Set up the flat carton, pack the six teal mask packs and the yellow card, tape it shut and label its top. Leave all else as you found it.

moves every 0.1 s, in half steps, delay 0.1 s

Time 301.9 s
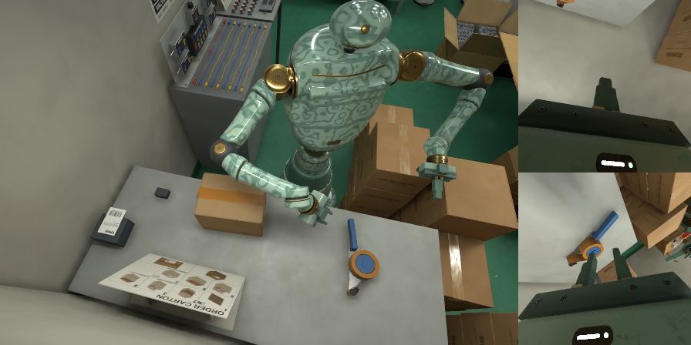C561 R554726331565576494545468583030e460686381 L659728348478516404597500477000e708683453

R415446463446488480500
R414456461444492488500
R413462460441496494500
R411468461442502501500
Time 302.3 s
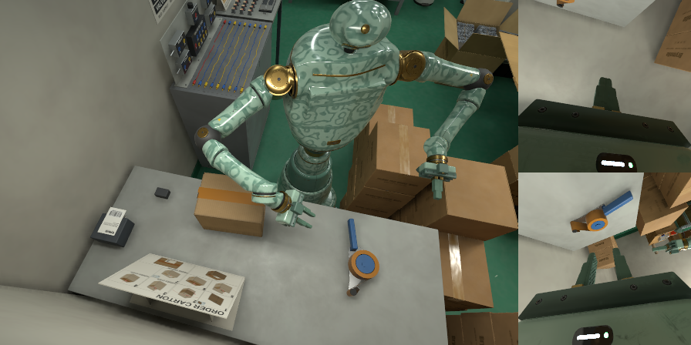C561 R536716323574561474535498594030e448684395 L659728348478516404597500477000e708683453

R410474465442506507500
R411478470443508514500
R411482475445510518500
R410486479447510521500
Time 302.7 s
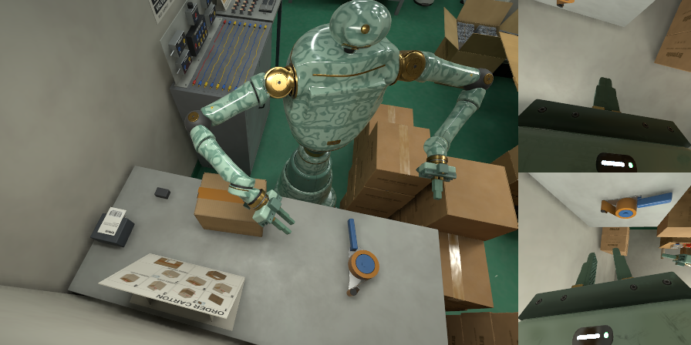C561 R518711316569549447537538585030e440678408 L659727348478516404597500477000e708683453

R410490485449512525500
R410492491450514529500
R412492496454516531500
R428494501464514527500
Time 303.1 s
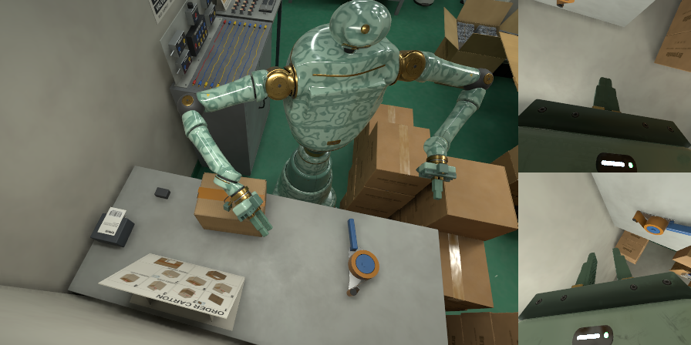C561 R499709313555538426533572561030e436667417 L659727348478516404597500477000e708683453

R443496505473512521500
R449498505477512520500
R445498507476514524500
R432498514471516531500
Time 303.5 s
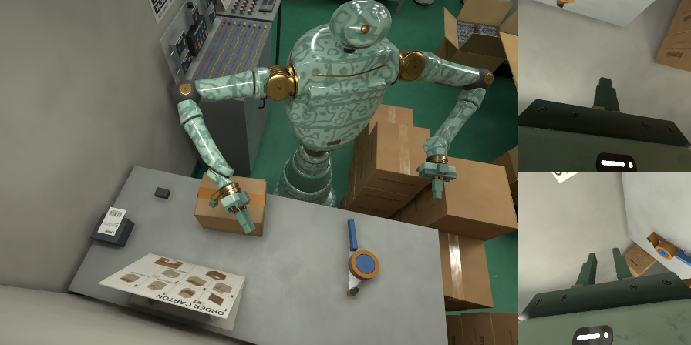C561 R486708314542530415524587542030e436659420 L659728348478516404597500477000e708683453

R418496525466518536500
R412496533464522541500
R421496533471522537500
R452500519484514521500
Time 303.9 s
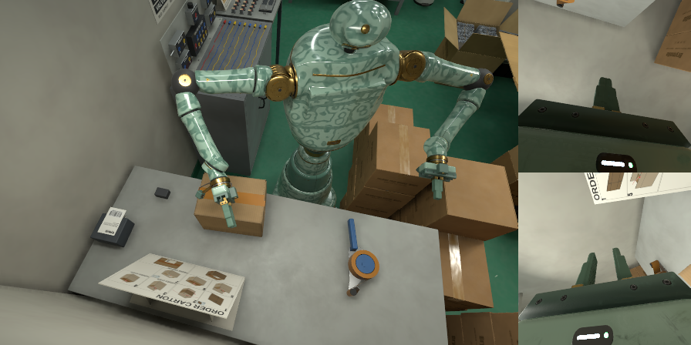C561 R470707319523517404503598518030e437650423 L659727348478516404597500477000e708683453

R484500504493504507500
hold
hold
hold
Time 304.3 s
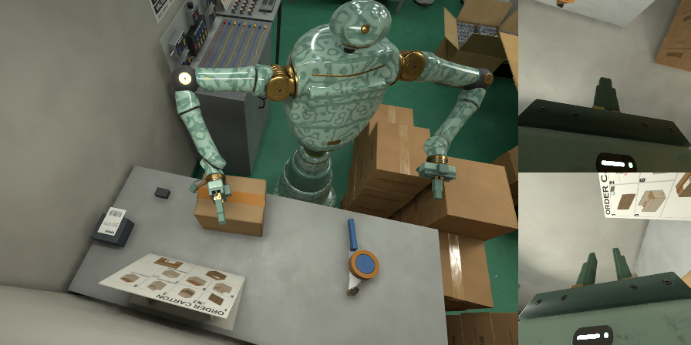C561 R466708321519514403497599513030e437650424 L659728348478516404597500477000e708683453

hold
R501500501
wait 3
B500497498
B500491492
B500483485
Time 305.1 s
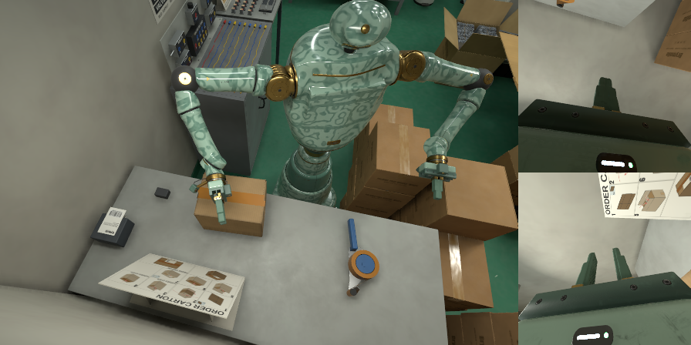C561 R466707321519514403497599513030e436651424 L659728348478516404597500477000e708683452

B500474478
B500466472
B500460466
B499455461
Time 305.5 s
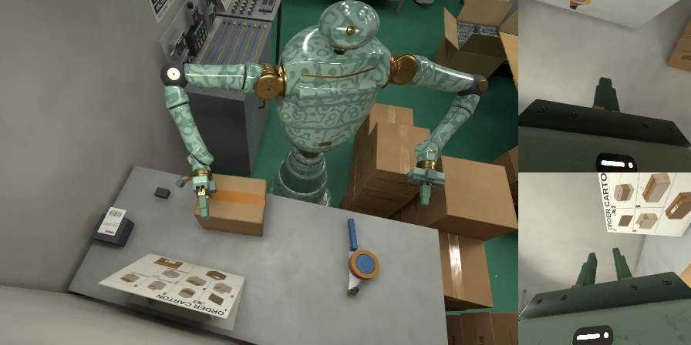C561 R444708327512514402498599514030e420651433 L639728340471516406595500470000e693683438

B499451458
B499449456
B499448456
B499449456
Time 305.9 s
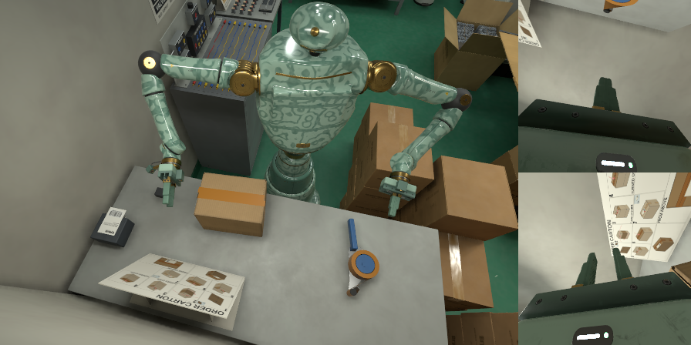C561 R413708339501514401500599514030e403650445 L608728331461516409592500460000e675683425

B499451458
B499455462
B499460467
B500467472
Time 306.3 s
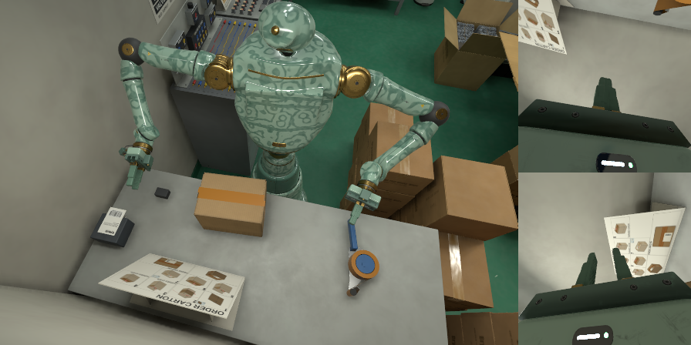C561 R380708357489514402502599514030e383650463 L573727325450517415586500450000e651683410

B500474478
B500482485
B500491492
hold
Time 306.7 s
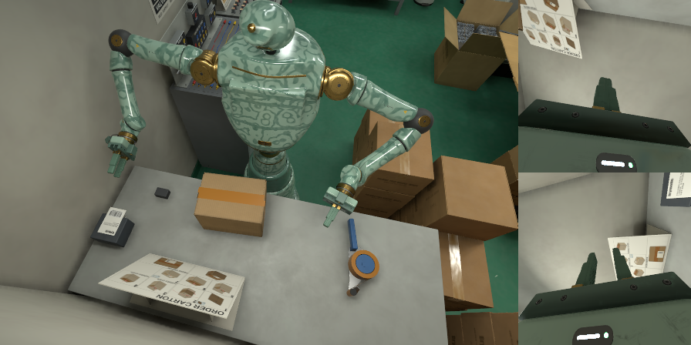C561 R362708368483514402503599513030e373650474 L553727324445517418583500444000e636683403

hold
hold
hold
R487540498
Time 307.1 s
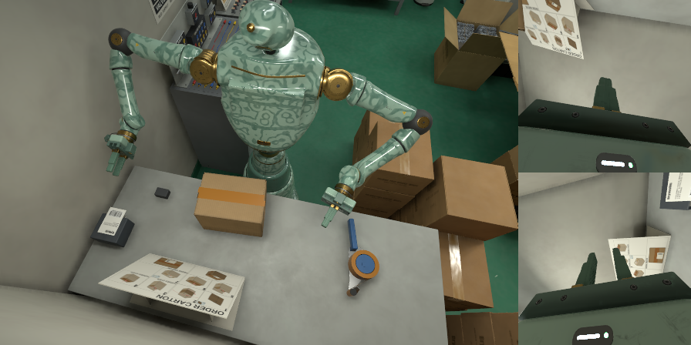C561 R362708369482514403503599513030e372651475 L552728324444516419582500443000e635683403

R480578494
R475598491
R475596491
R473594493
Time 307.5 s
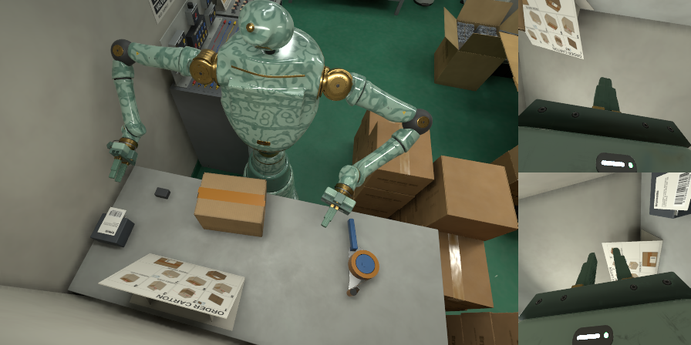C561 R358720367482513402503599513030e370662472 L552728324444517419582500443000e635683403

R475594494
R473594493
R472596491501502499500
R470596490
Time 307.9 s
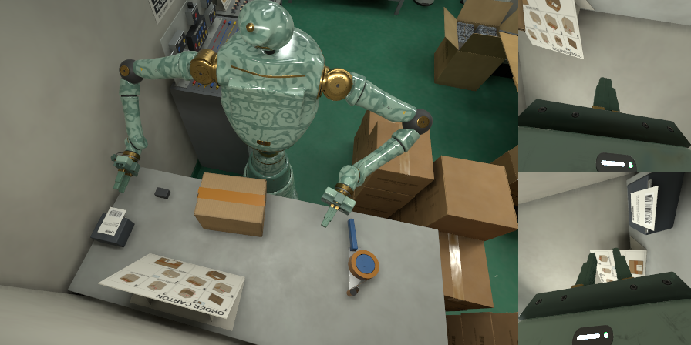C561 R353740366483513402502599513030e371680468 L552727324444517419582500443000e635683403

R472594488
R475594486501502501500
R479586484
R487556490
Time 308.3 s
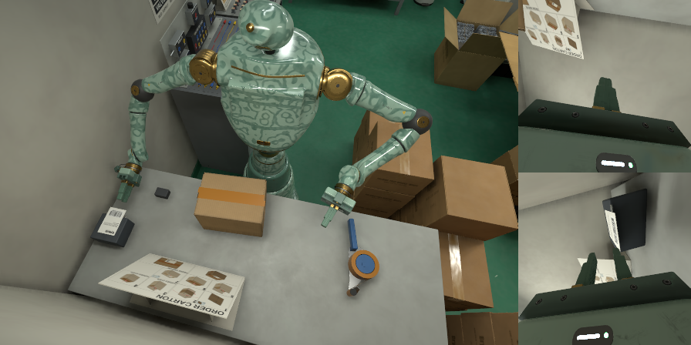C561 R347760363483513402503599513030e376699461 L552727324444517419582500443000e635683403

hold
R497500500
hold
R500498494
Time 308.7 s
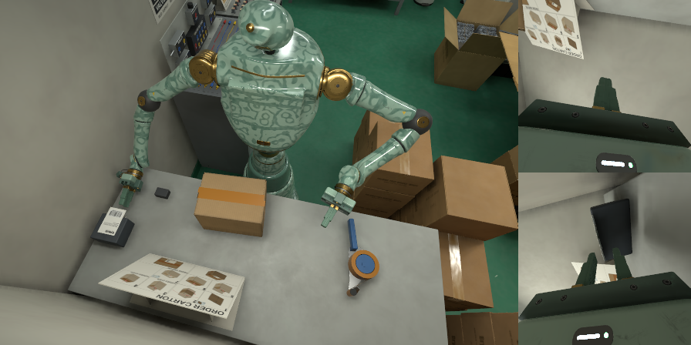C561 R346768362482514403502599513030e380706456 L552727324444516419582500443000e635683403

R499498473
R499496450
R496496445
R495498455500502500500
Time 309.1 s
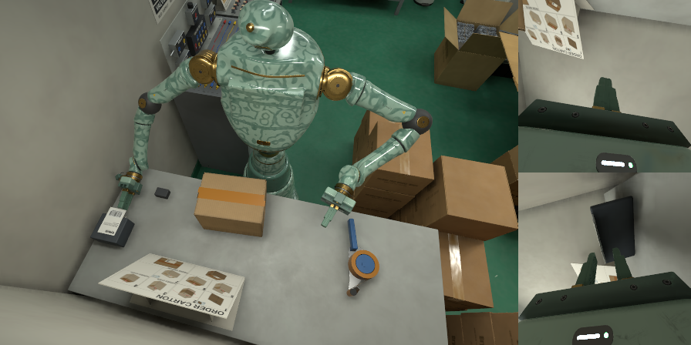C561 R345767355482514403502599513030e382708450 L552728324444516419583500444000e635683403

R495498469
R496498482
hold
R499500499
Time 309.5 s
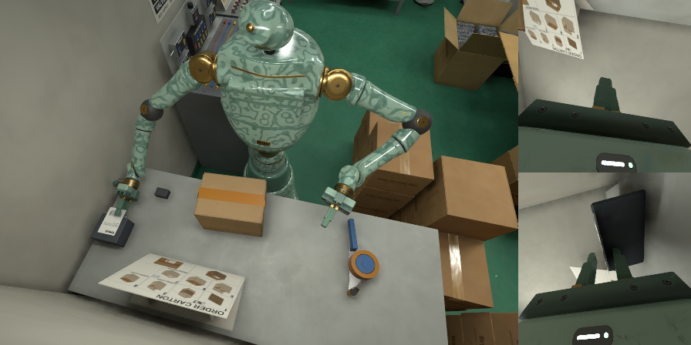C561 R344767349481514403502599513030e383709446 L552728324444516419582500443000e635683403

R499500499500500500470
hold
hold
hold
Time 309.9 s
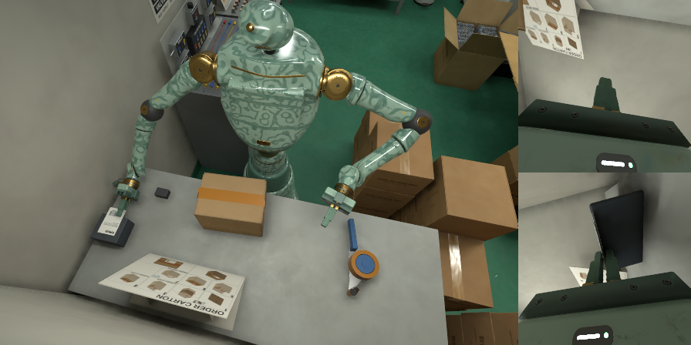C561 R344767349481513403502599513004e383709446 L552727324444516419582500443000e635683403

hold
R500496497
R500492500
R501480507e481476518
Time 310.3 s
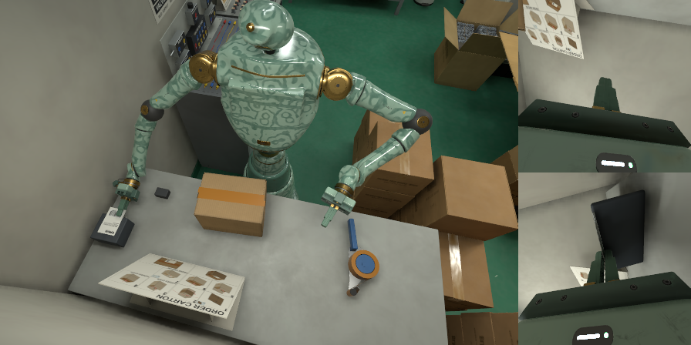C561 R344767349481513403502599513004e383710446 L552727324444516419582500443000e635683403

R503466517
R507454544
R512446567
R515446578
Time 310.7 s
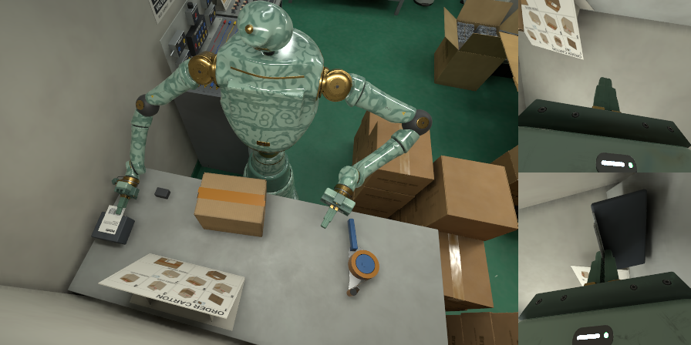C561 R345763352482515403503599515004e379704452 L552728323444517419583500444000e636683403

R512444569
R507456541
hold
hold
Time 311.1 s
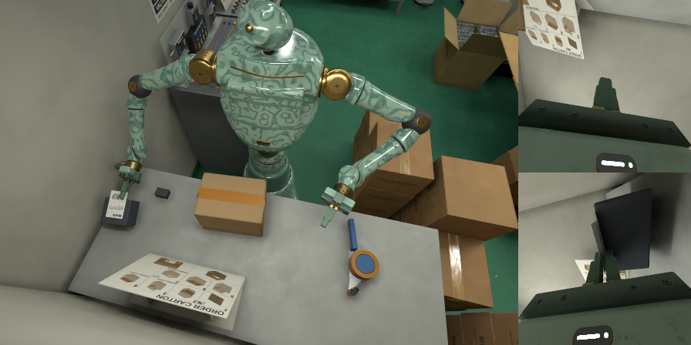C561 R348758367482519404504598519008e373692465 L551727324444517419582500443000e635683403

hold
hold
hold
hold
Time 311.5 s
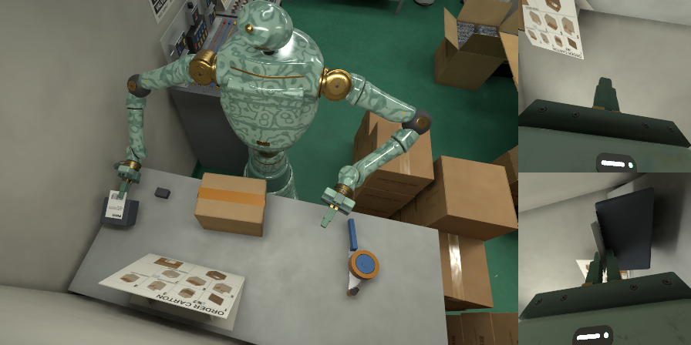C561 R348757366482519403505598518008e373692464 L551728324444517419582500443000e636683403

hold
hold
hold
hold
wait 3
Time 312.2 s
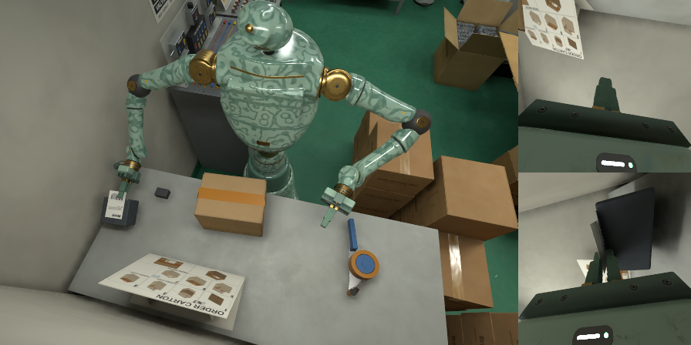C561 R347756366482518403505598518009e373692464 L551728323444517419582500443000e635683403

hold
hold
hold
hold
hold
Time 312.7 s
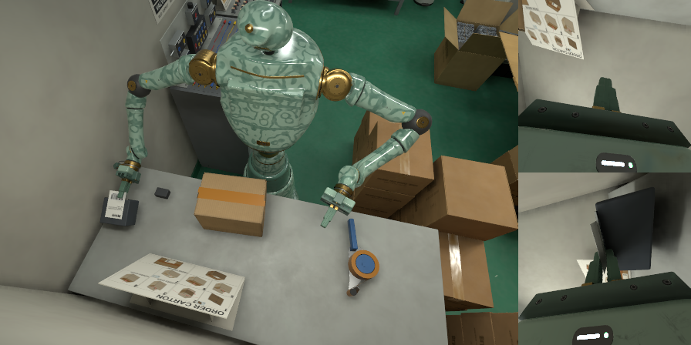C561 R347756366482518403504598518009e373692464 L551728324444517419582500443000e635683403

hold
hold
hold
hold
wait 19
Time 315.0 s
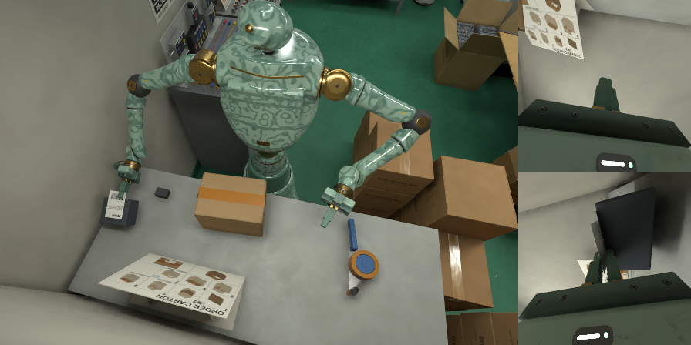C561 R347756366482518403504598517009e373692464 L551728324444517419582500443000e635683403

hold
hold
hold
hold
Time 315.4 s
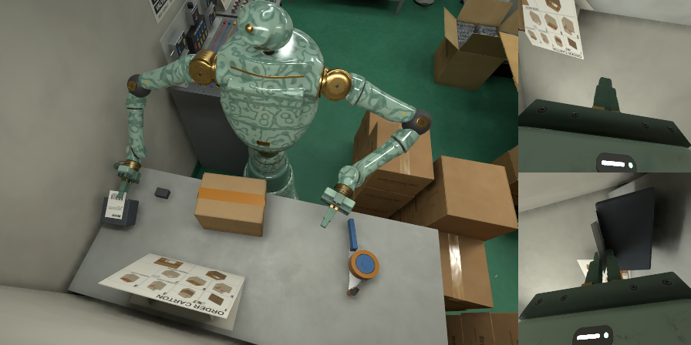C561 R347756366482518403504598517009e373692464 L551728324444517419582500443000e635683403

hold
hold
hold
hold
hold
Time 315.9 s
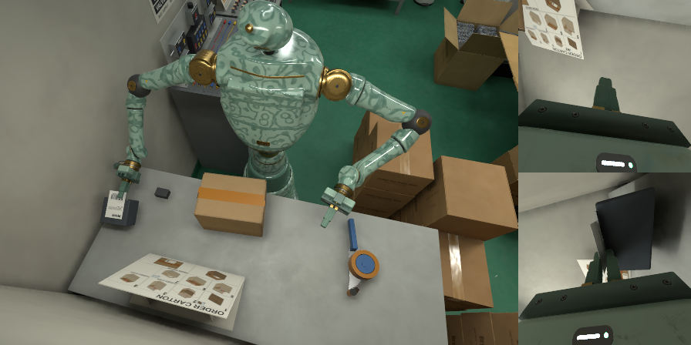C561 R347756366482518403504598517009e373692464 L551728324444517419582500443000e635683403

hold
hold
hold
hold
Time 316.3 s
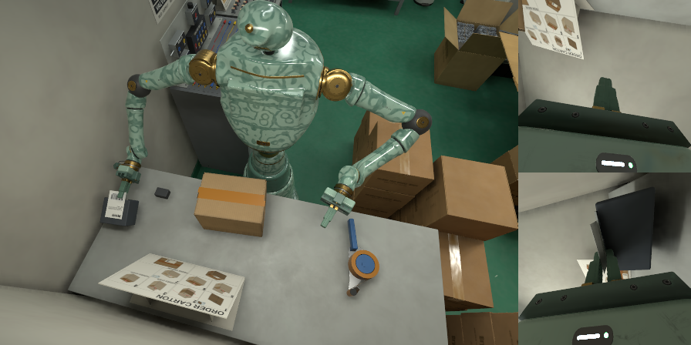C561 R347756366482518403504598517009e373692464 L551728324444517419582500443000e635683403

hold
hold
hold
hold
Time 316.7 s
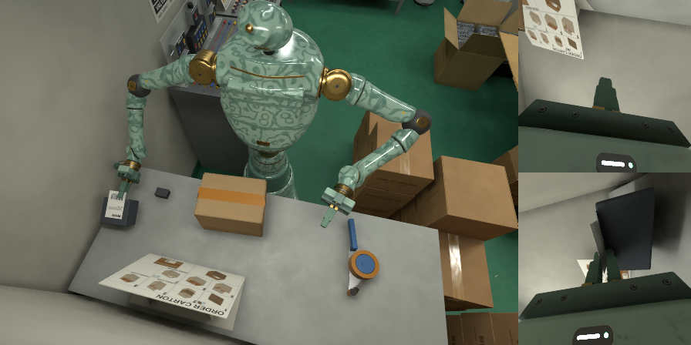C561 R347756366482518403504598517009e373692464 L551728324444517419582500443000e635683403

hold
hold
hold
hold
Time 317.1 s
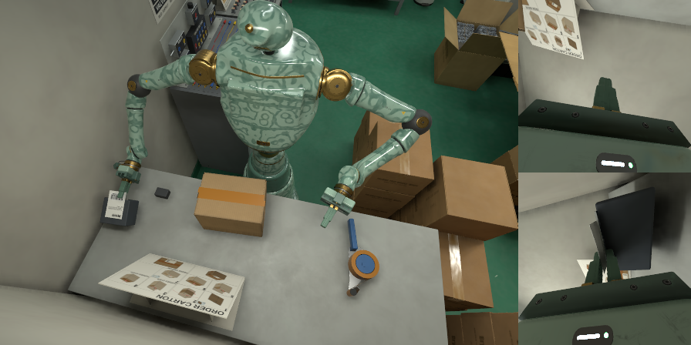C561 R347756366482518403504598517009e373692464 L551728324444517419582500443000e635683403

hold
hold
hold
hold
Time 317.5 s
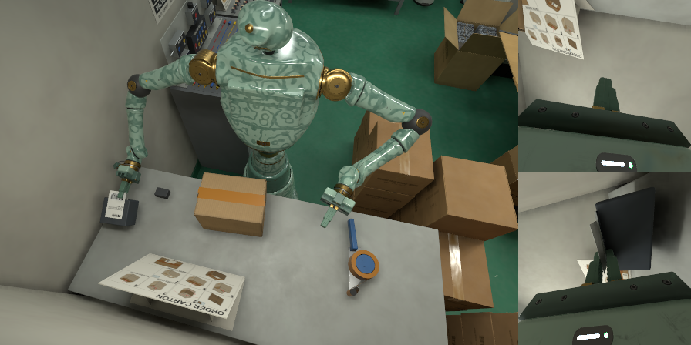C561 R347756366482518403504598517009e373692464 L551728324444517419582500443000e635683403

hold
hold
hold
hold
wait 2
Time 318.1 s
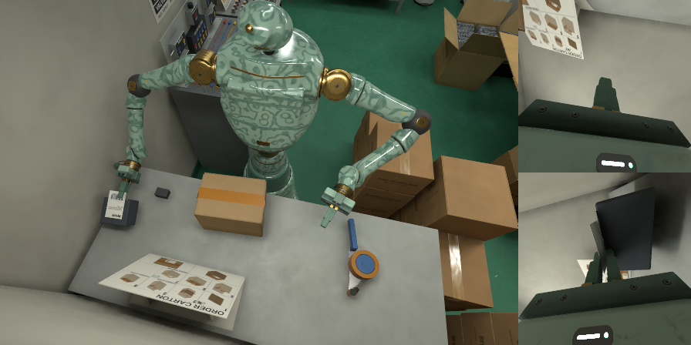C561 R347756366482518403504598517009e373692464 L551728324444517419582500443000e635683403

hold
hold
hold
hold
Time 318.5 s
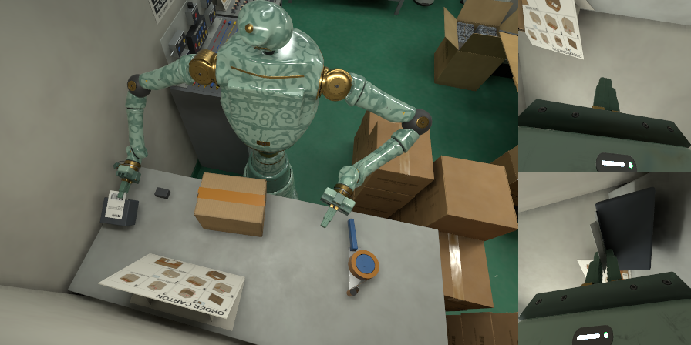C561 R347756366482518403504598517009e373692464 L551728324444517419582500443000e635683403

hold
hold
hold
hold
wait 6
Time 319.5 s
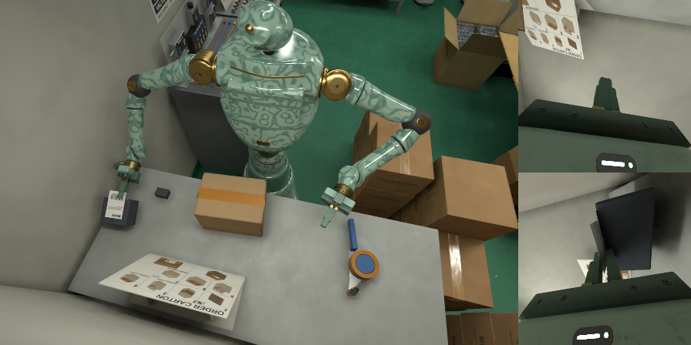C561 R347756366482518403504598517009e373692464 L551728324444517419582500443000e635683403

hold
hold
R504496513
R505504523
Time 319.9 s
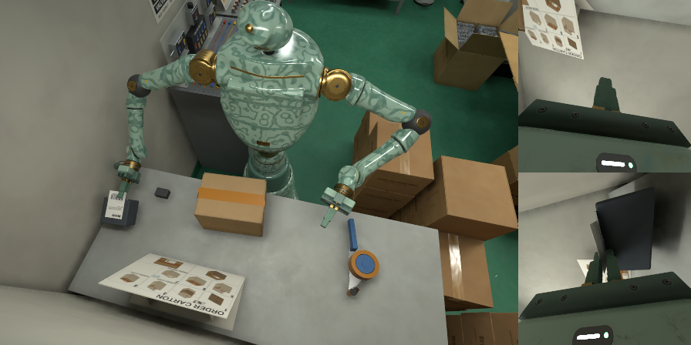C561 R347756366482518403504598517009e373692464 L551728324444517419582500443000e635683403

R507510527
R507512524
R508514523
R507514521
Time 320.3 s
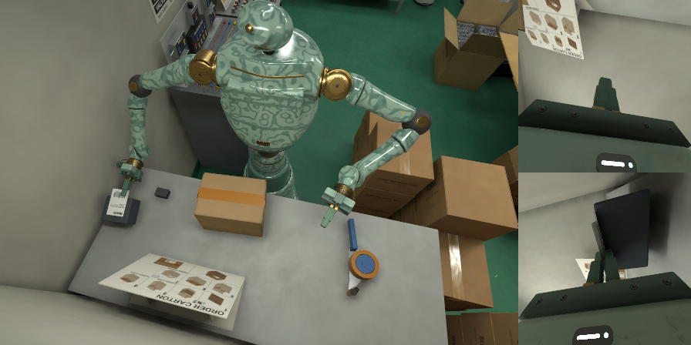C561 R348760370482517403504599517005e374693465 L551728324444517419582500443000e635683403

R505516520
R505520520
R506520517
R504514507
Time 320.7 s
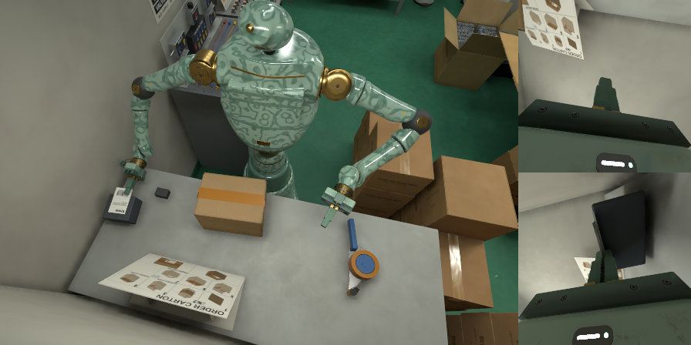C561 R349764374481514403502599514003e376697466 L552728324444517419582500443000e635683403

R504508501
R501506499
hold
R503504497
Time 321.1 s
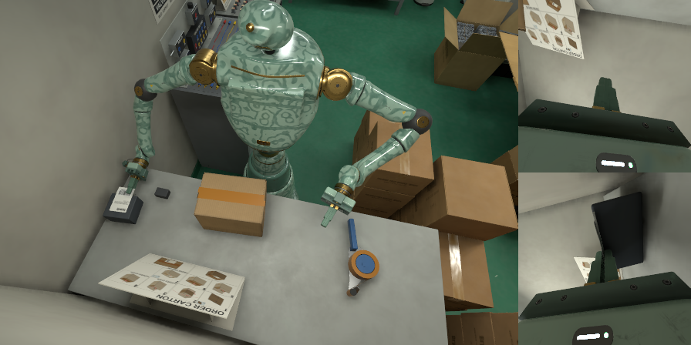C561 R349767375481513403502599513004e377700465 L552727324444516419582500443000e635683403

hold
hold
R503502497503500497518
R501502499
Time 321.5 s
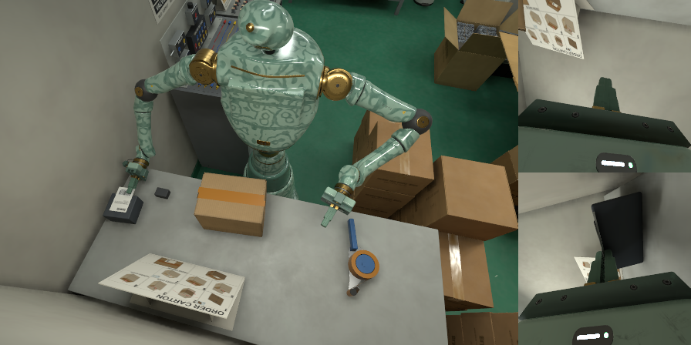C561 R349767376481512403502599512004e377700465 L552727324444516419582500443000e635683403

R500502506
R494504514
R479502515
R465500510
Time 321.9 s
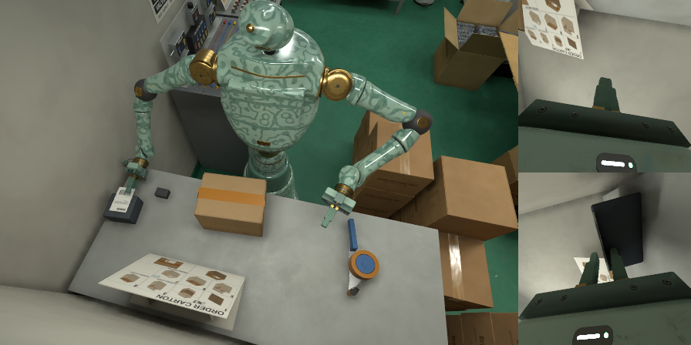C561 R349767376481514403503599513022e377699466 L552728324444516419583500444000e635683403

R472500500
R476500496500496500478
R483500497
hold
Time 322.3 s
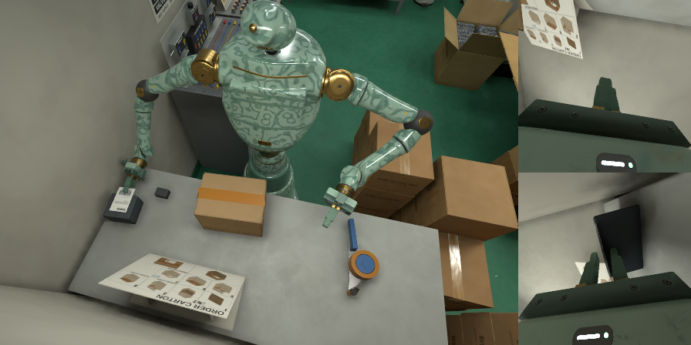C561 R345767376476514404504599514020e377700465 L553728324444516419583500444000e636683403

hold
R490500501500486500500
R490500496
R487500487
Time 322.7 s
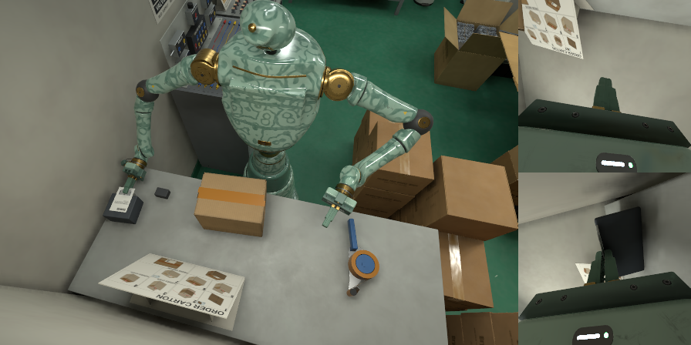C561 R345767376475514404503599513004e377701465 L553728324444516419582500443000e636683403

R486500474
R483500463
R483500449
R496508496500498497500 B500500500
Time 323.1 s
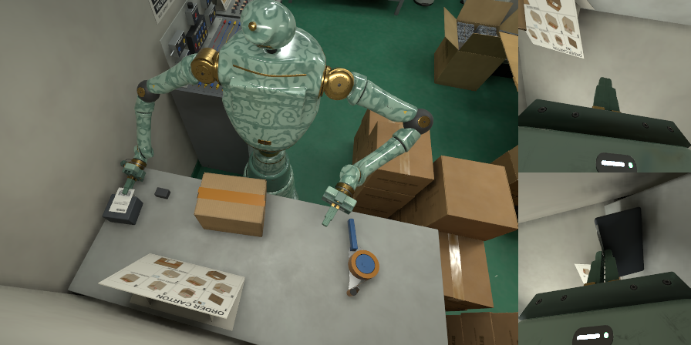C561 R344767375473515405502599515004e377701465 L552727324444516419582500443000e635683403

B500500499
R501508496500492497500 B500500499
R497502500500500500500 B500500500
R497502500
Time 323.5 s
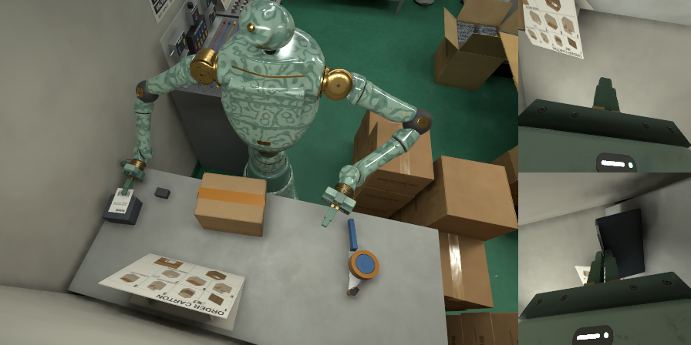C561 R343767374473514405502599514004e377701465 L552728324444516419582500443000e635683403

R497502500501496499520
R499502501503488497500
R499502504503480494500
R497496506501482496500
